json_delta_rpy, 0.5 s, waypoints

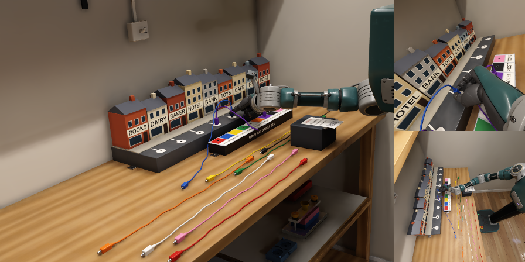R 727 -249 76, 85 19 -49, 22 -98 0, 0, tips 15 36 125, 16 56 126, 6 44 64, -10 42 57, -22 41 51. Base. Camera -220 1047 550, 62 -71 -32, -77 -64 -8

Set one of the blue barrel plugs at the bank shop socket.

{"arm": {"position": {"x": -0.4, "y": 1.7, "z": -10.7}, "rotation": {"roll": 0.3, "pitch": -1.1, "yaw": 0.0}, "grip": 0.01, "thumb": {"thumb_x": 3.9, "thumb_y": 35.0, "thumb_z": -17.0}, "index": {"index_x": 6.7, "index_y": -33.2, "index_z": -18.0}, "middle": {"middle_x": 0.0, "middle_y": 1.0, "middle_z": -1.7}, "ring": {"ring_x": -1.0, "ring_y": 0.5, "ring_z": -0.7}, "little": {"little_x": 0.4, "little_y": -0.2, "little_z": -0.1}}, "base": {"forward": 0.0, "left": -0.2, "turn_left": 0.0}}
